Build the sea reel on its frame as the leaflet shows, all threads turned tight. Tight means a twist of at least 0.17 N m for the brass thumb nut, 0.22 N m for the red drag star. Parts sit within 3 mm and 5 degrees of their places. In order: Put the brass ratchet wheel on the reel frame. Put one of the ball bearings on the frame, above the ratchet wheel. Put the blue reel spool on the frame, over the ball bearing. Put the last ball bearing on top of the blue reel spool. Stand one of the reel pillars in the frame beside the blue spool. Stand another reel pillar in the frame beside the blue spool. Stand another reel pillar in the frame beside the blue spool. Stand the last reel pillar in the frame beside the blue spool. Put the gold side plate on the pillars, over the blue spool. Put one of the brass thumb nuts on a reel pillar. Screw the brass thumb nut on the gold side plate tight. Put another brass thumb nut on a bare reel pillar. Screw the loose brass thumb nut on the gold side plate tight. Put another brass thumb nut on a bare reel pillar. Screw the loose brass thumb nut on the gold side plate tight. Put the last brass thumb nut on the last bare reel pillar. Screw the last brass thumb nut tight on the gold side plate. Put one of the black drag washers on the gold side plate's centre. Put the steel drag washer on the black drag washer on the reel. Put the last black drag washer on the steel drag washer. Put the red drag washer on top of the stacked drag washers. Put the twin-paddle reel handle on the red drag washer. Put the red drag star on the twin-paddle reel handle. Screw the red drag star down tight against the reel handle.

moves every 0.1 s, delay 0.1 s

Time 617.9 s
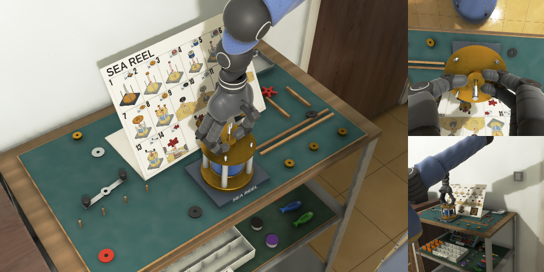C546 R514727459500600500419500442026t500472659i515520660m485520660e598598514

Rt500499500i500501500m500501500
R500498498t500498500i500503500m500503500
R500492498t500497500i500504500m500504500
R500483499t500494500i500508500m500508500
R501472499t500494500i500509500m500509500
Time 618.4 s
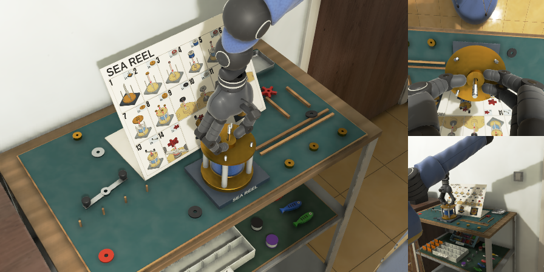C546 R514724460500600500419500442034t500468659i515525660m485525660e599596513

R501466498t500498500e511481495
R501467497500499500500i500503500e510481494
R504473497500498499500t500502500
R515484496500492499500
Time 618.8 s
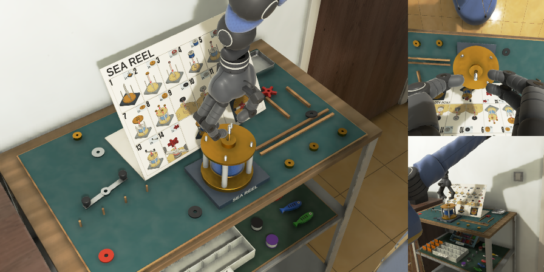C546 R515711459500600500420500441043t500466659i515531660m485532660e604588511

R527492494500486500500
R540499492500480500500
R547506491500477500500e532500508
R549515493500476499500
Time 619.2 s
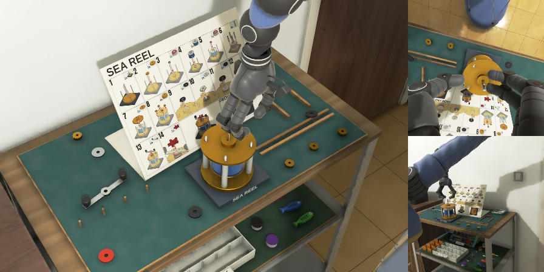C546 R528710457500600500435500424042t500467659i515531660m485532660e612586512

R546522498500476499500
R538531506500479499500
R530538512500482499500e521528518
R523543517500486499500e516531517
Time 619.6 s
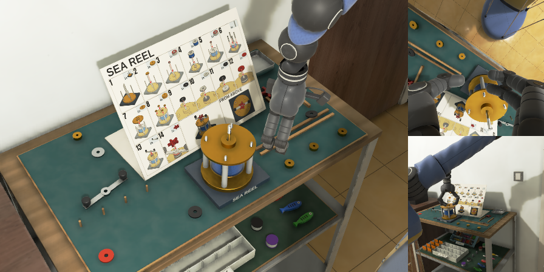C546 R548724459500600500467500406042t500467659i515531660m485532660e626594519

R517544519501489500500e513533516
R513541517501491500500e510532515
R511537514500493500500e509529512
R507529509501496500500e505524510
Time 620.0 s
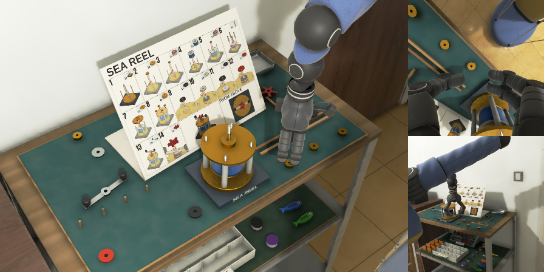C546 R554742467500600500480500402042t500467659i515531660m485532660e630607525

R504523505501498500500e501520507
R501515502e501514505
R500510500e500509503
R500505499
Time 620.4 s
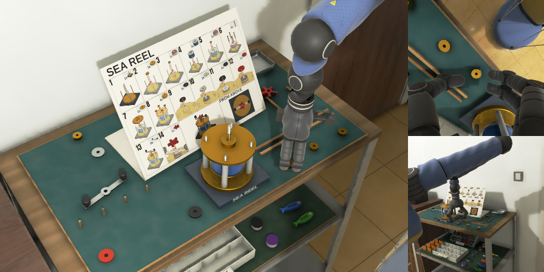C546 R555750468500600500482500402042t500467659i515531660m485532660e629613527

R500502498
hold
hold
R500499499500499500500
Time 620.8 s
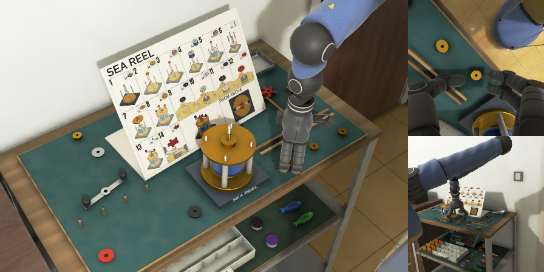C546 R555751468500600500482500402042t500467659i515531660m485532660e628613527

hold
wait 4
R500500498t500501500i500499500m500499500
R500502498t500505499i500497499m500497499
R500504498t500504500i500496500m500497500
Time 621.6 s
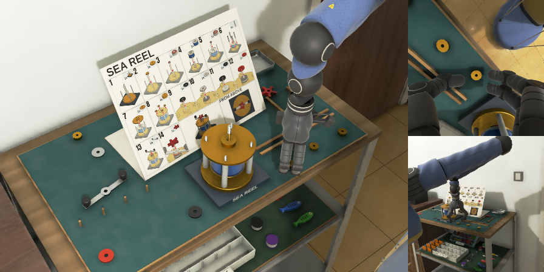C546 R555752468500600500483500401041t500467659i515531660m485531660e628614527

R500505498t500503499i500497499m500498499
R500505498t500500501i500499500m500499500
R500505499t500501499i500498499m500498499
R500504499t500505497i500494498m500494498
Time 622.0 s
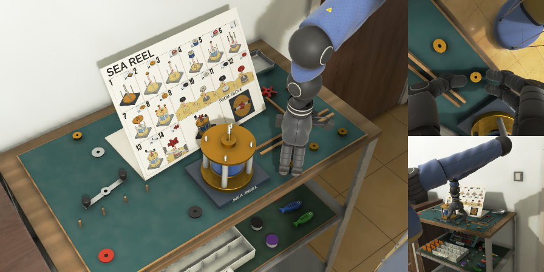C546 R555754468500600500483500401035t500471659i515528660m485529659e627616528

R500504499t500500499i500499500m500500501
R500504498t500504499i500497499m500497500
R500505498t500498502i500502502m500501502
R500505499i500502501m500500501
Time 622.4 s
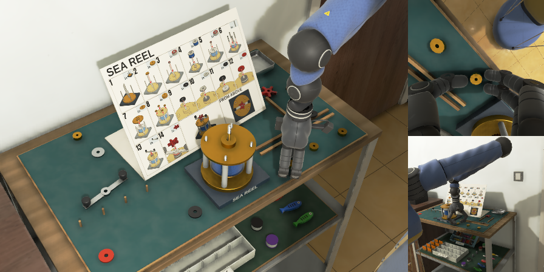C546 R555756468500600500483500401029t500474657i515525659m485526659e626618528

R500504499i500502501
hold
R500499499
hold
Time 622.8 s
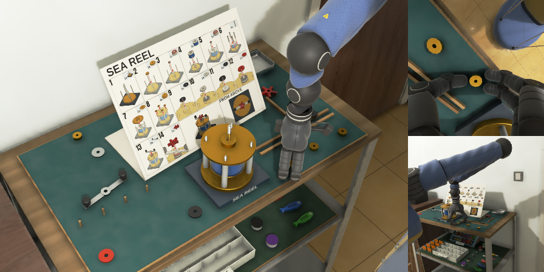C546 R555758468500600500483500401032t500472659i515526660m485526660e626619529

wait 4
Rt500506500i500495500m500495500
hold
hold
Rt500503500i500495500m500495500
Ri500495500m500495500
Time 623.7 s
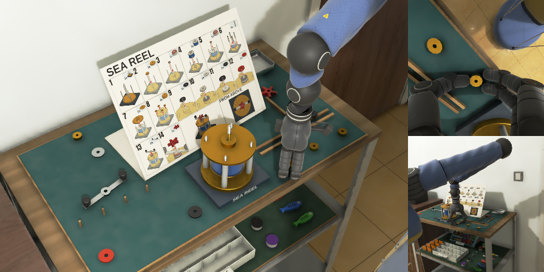C546 R555758468500600500483500401022t500477659i515522660m485522660e626619529

Rt500502500m500495500
Rt500503500i500495500m500495500
Rt500504500i500495500m500495500
Rt500499500i500500501m500495500
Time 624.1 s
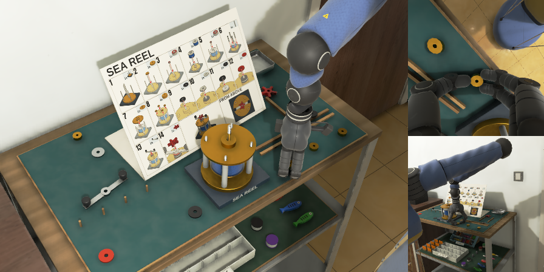C546 R555758468500600500483500401015t500479659i515517660m485516660e626619529

Rt500501499i500500499m500500499
Rt500503498i500499499m500499499
Ri500498498m500499498
R500496498i500498499m500499499
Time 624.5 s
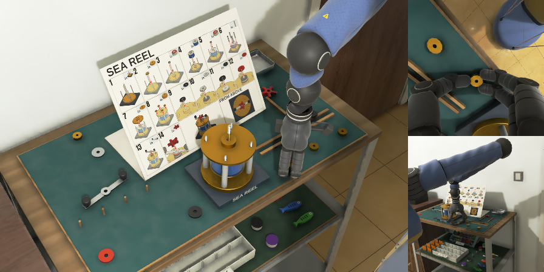C546 R555758468500600500483500401014t500479658i515516660m485515660e626619529

R500489498t500503499i500497499m500497499
R497478500
R493467503500499500500
R488459506500497500500e512474493
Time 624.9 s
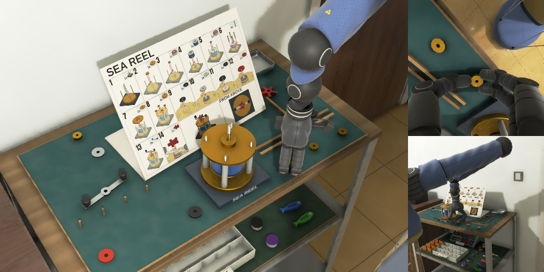C546 R554752469500600500483500401013t500480658i515516660m485515660e629614527

R484453508500496500500e510469490
R480450509500496500500t500504498i500496499m500497499
R478451509500496500500t500505498m500496499
R476453508500495500500m500496498e500474488
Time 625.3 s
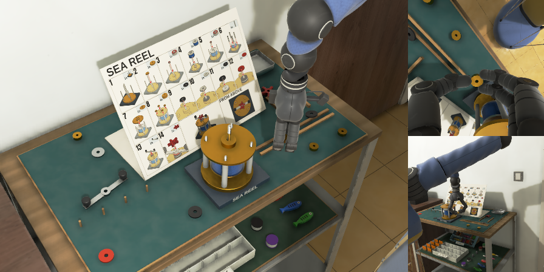C546 R547732473500600500489500401013t500480658i515515660m485515660e632601523

R472455505501493499500i500496498
R467458500501492499500
R461465494500491500500
R456472488500489500500e468483486
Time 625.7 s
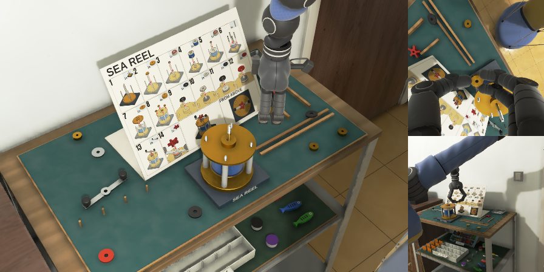C546 R534714475500600500499500400012t500480658i515515660m485515660e625590517

R454480483500488500500e460485483
R453487479501488500500e455490483
R453497477501489501500e454497485
R457507479500490501500e456504488
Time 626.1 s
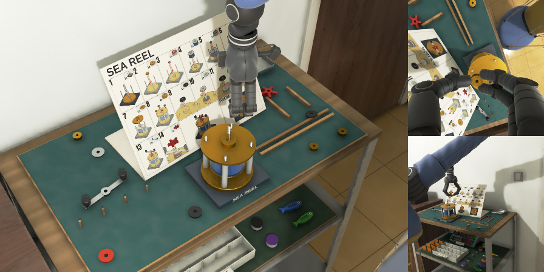C546 R514707468501600500517500401012t500480658i515515660m485515660e605585509

R467519483500492501500e463512493
R479527489500494501500e472517498
R490527494
R497521497
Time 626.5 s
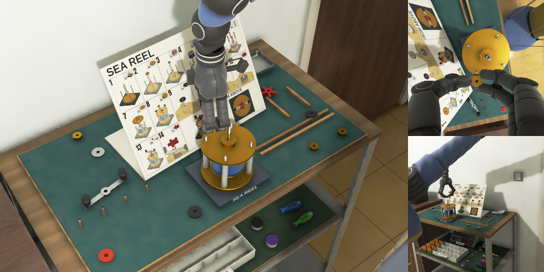C546 R501715462501600500528500404012t500480658i515515660m485515660e592590507

R500514498
R501509498
R500505499
R500502499
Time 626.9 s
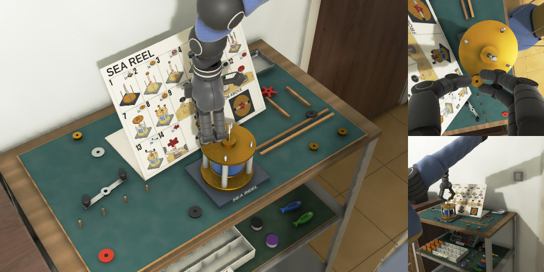C546 R501722462500600500528500404012t500480658i515515660m485515660e590593508

hold
hold
hold
hold
hold
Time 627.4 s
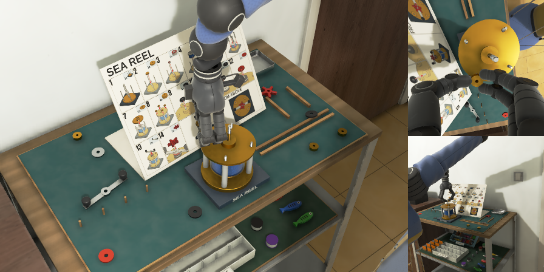C546 R501722462500600500528500404012t500480658i515515660m485515660e591593508

hold
R500500498
R500501498
R500503499
R500504499
R501504499
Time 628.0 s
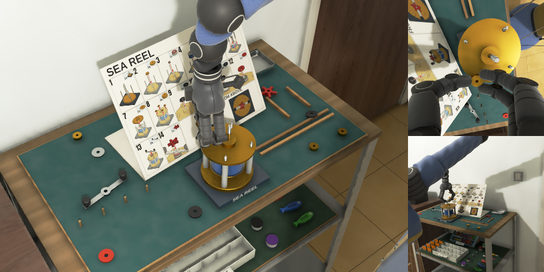C546 R501724462500600500528500404012t500480658i515515660m485515660e590594509

R501504498
R500505498
R500505498
R500504499
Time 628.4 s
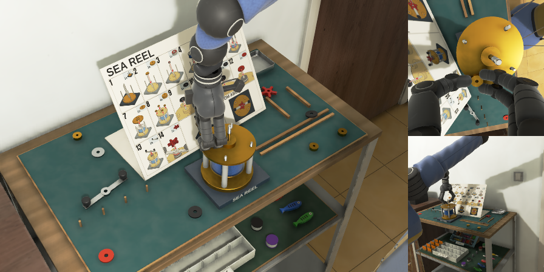C546 R501726462500600500527500404012t500480658i515515660m485515660e589596509

R500504499
hold
R500498499
hold
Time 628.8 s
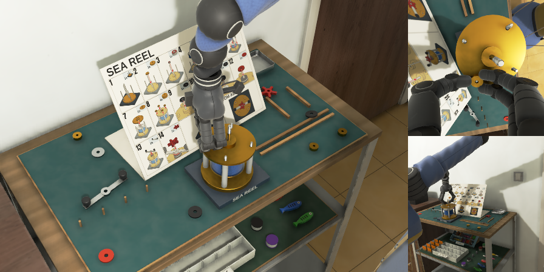C546 R501727462500600500528500404011t500480658i515515659m485515659e589596509

hold
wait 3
R500499498500512500500
R501499498500524500500
R501500499500529500500
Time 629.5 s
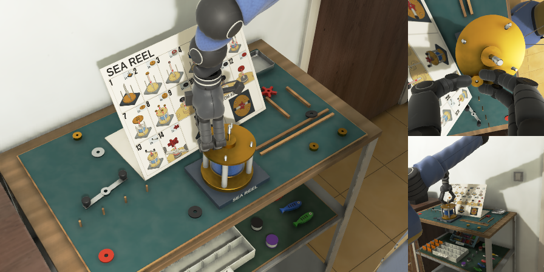C546 R501727462500600500516500401012t500480658i515515659m485515659e589598510

R501500499500528500500e500508504
R500500498500518500500
hold
hold
